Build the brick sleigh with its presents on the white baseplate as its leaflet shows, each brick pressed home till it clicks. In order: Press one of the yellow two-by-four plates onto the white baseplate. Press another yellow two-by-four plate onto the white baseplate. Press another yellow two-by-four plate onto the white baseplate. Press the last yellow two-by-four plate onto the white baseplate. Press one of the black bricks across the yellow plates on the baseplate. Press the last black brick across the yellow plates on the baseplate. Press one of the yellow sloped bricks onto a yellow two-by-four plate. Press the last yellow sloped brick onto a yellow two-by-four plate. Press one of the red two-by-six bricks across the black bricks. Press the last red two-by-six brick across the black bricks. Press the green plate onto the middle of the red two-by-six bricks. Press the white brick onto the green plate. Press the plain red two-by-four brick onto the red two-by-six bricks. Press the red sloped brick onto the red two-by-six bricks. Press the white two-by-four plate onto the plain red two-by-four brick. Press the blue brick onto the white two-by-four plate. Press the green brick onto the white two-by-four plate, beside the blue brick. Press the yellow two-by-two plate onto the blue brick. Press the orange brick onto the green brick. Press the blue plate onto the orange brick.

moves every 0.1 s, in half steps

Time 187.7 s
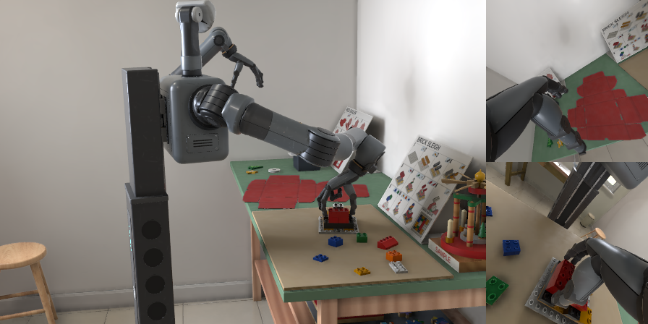C512 R574636700499600498401500512076t517500623i528592625m506593625r487541560e551569631 L503544838499600500404499472096t517513622i529394623m506393625r482393621e416555816

Rt499500500m500501500r500499506
R500498500t500502500m500498500r500500504 L501500499
R500488500500502500500r500501503 L500500500
R503476497500506500500t500500501i500501500m500501500
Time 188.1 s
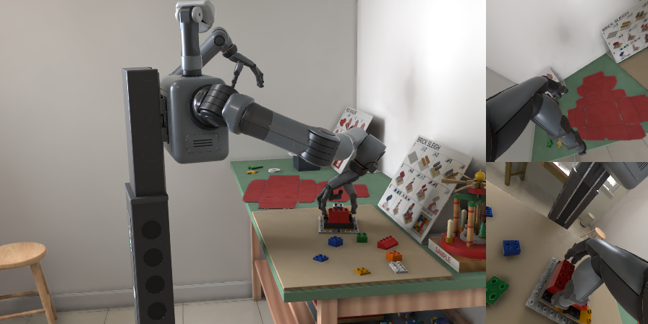C512 R575634700499600498401500513077t517500623i528593624m506593624r487540566e552569631 L504544838499600500404499472096t517513622i529394623m506393625r482393621e416555816

R508462488500518500500m500501500r500500501
R512456484500528500500 L499500499
R516470479500534500500
R517486478500536500500e491486462
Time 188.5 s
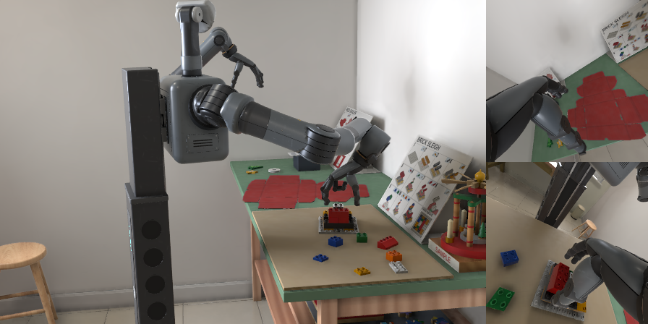C512 R577627697499600498405500532078t517499624i528594625m506594624r487540567e551566624 L503544838499600500404499472096t517513622i529394623m506393625r482393621e416555816

R517496478500538500500
R519498479500538500500
R519500479501538501500
R516500479503536500500
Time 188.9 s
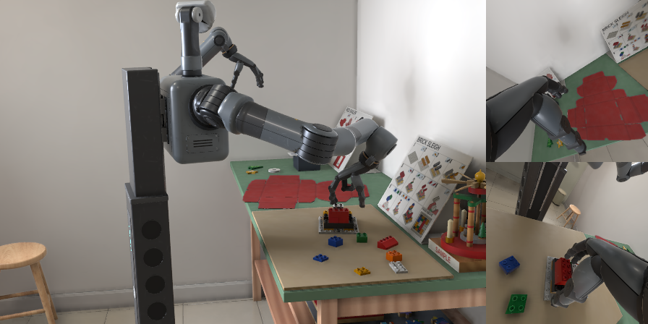C512 R581626692499600499418500557078t517499624i528594625m506594624r487540567e548565616 L503544838499600500404499472096t517513622i529394623m506393625r482393621e416555816

R517500478501536499500
R517500478500538500500
R516500479500538500500
R517500478500538500500
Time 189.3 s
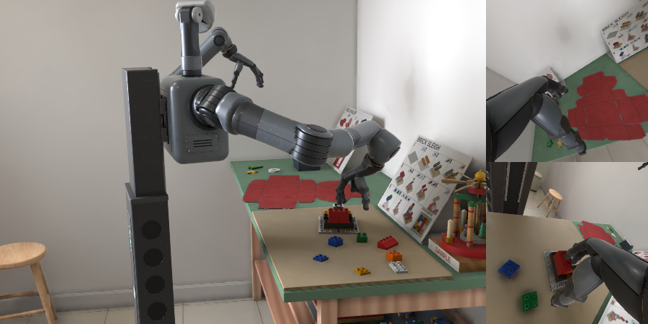C512 R585626688499600499438500578078t517499624i528594625m506594624r487540567e543564609 L503544838499600500404499472096t517513622i529394623m506393625r482393621e416555816

R519500479500536500500
R517502478500536500500e481484470
R517500478501538499500
R516500479500538500500
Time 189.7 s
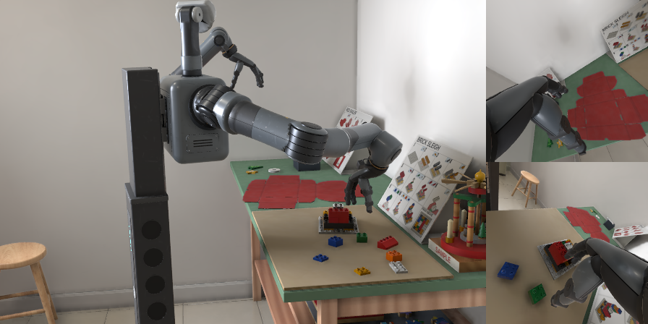C512 R589626683499600499463500593078t517499624i528594625m506594624r487540567e539561602 L503544838499600500404499472096t517513622i529394623m506393625r482393621e416555816

R516500479500538500500
R519500479501536499500
R516500479501536499500
R517500478500538500500
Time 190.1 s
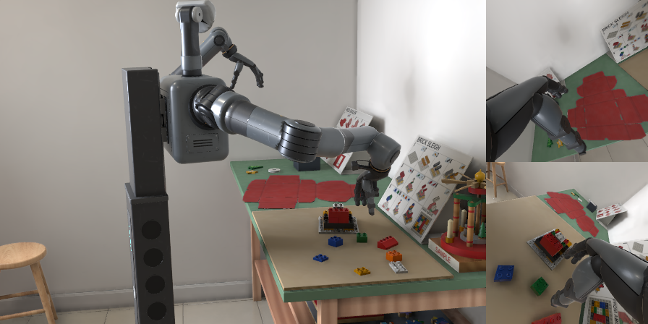C512 R593626679499600500490500600078t517499624i528594625m506594624r487540567e535558597 L503544838499600500404499472096t517513622i529394623m506393625r482393621e416555816

R516500479500538500500
R516502479500536500500
R519506479500538500500
R517510478500538500500
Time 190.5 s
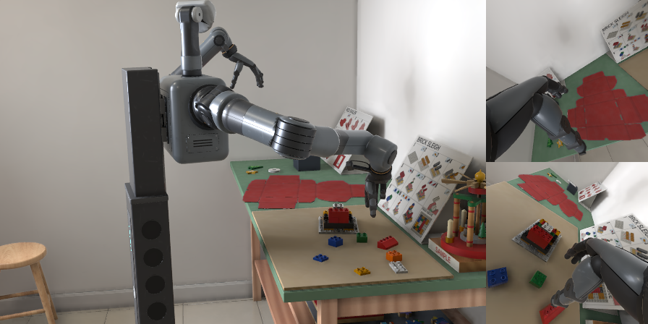C512 R596627674499600500520501598078t517499624i528594625m506594624r487540567e531556593 L503544838499600500404499472096t517513622i529394623m506393625r482393621e416555816

R516516479500536500500
R517524478499536499500
R517534481499538499500
R517538481500538500500
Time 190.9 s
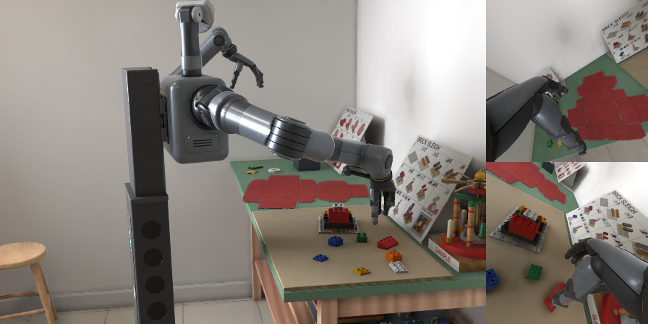C512 R600632669499600499546501589078t517499624i528594625m506594624r487540567e528556591 L503544838499600500404499472096t517513622i529394623m506393625r482393621e416555816

R516540479500536500500
R516538479501536499500
R515530484501530499500e492520500
R511524488500524500500
